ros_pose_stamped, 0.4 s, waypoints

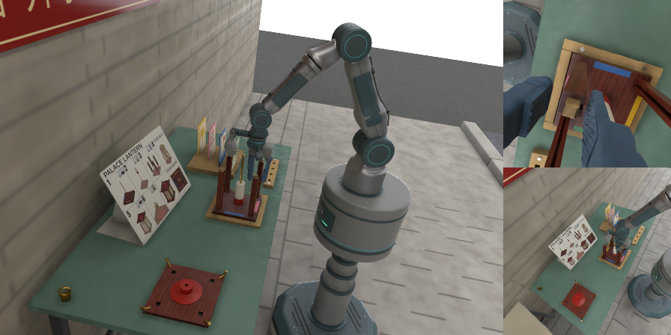R 466 -63 207, 0 1 -100, 91 -41 0, 34. Base. Camera 847 1110 985, -26 -82 -51, -96 24 11
pose: {position: {x: 0.4664, y: -0.0634, z: 0.2068}, orientation: {x: -0.840, y: -0.542, z: -0.003, w: 0.001}}
gripper: {position: 0.0341}
base: {forward: 0.0000, left: 0.0000, turn_left: 0.000}

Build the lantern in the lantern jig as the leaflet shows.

pose: {position: {x: 0.4656, y: -0.0628, z: 0.3134}, orientation: {x: -0.840, y: -0.542, z: -0.004, w: 0.001}}
